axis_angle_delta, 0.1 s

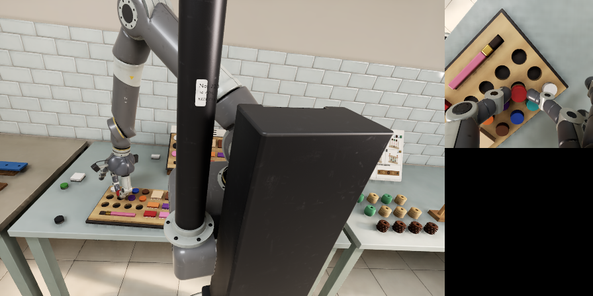R 427 362 61, -1 12 -99, 86 50 5, 24, tips 0 -24 176, 30 110 168, 0 23 178, -30 111 167. Base. Camera -347 206 689, 84 -27 -48, -24 -96 11

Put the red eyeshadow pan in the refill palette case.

position: 0.0 -0.1 -0.2; rotation: 0.32 -0.39 -0.86 0.1; gripper: 0.9; thumb: 0.0 0.3 -0.1; index: 0.0 0.0 0.0; middle: 0.0 -0.6 -0.2; ring: 0.0 0.0 0.0
base: 0.0 0.0 0.0
